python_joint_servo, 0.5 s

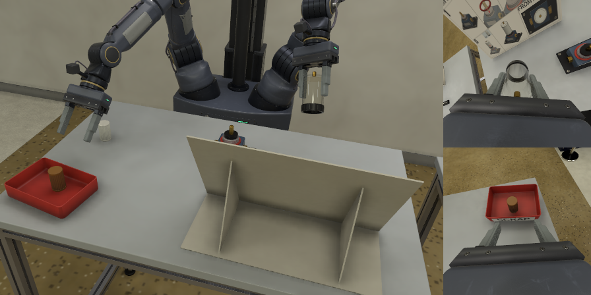R joints -29 44 -55 80 37 23 154, 688 -306 107, 69 -12 -71, -17 -98 0, 72. L joints -34 0 -26 101 -37 48 166, 502 278 225, 60 11 -79, -41 -81 -42, 53. Torso joints 455. Base. Camera 1467 231 668, -82 -16 -56, -22 97 5
right.servo_j([-0.511, 0.773, -0.963, 1.393, 0.641, 0.408, 2.685])
right.gripper.move(0.072)
left.servo_j([-0.595, 0.007, -0.450, 1.759, -0.654, 0.834, 2.890])
left.gripper.move(0.053)
torso.move(0.455)
base.move(0.000, 0.000, 0.000)

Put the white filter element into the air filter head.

right.servo_j([-0.809, 0.516, -1.130, 1.890, 0.578, 0.205, 2.628])
left.servo_j([-0.595, 0.007, -0.450, 1.758, -0.656, 0.833, 2.892])
left.gripper.move(0.043)
